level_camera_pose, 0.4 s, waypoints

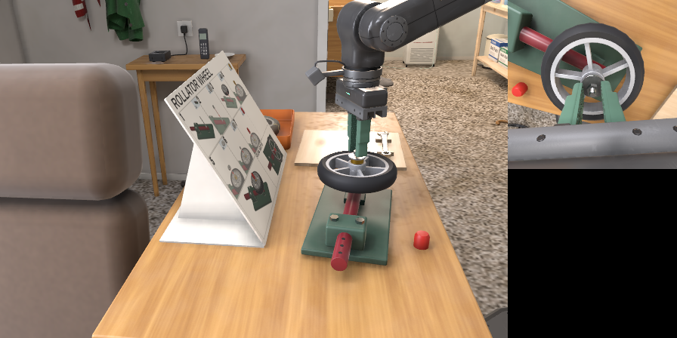R 183 329 826, 0 100 0, -27 0 96, 21. Camera 457, -1 41 91, 100 4 0
R546582456500600500473500596021

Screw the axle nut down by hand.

R546582456500600500409500542021
